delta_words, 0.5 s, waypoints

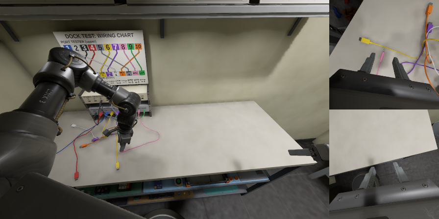R 504 412 207, -2 90 43, 100 -1 6, 50. L -241 585 335, -34 93 -16, -42 0 91, 50. Base. Camera 655, 0 69 73, 100 0 0

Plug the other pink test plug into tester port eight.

R right 0 L down 13 tipright 1 B500500500
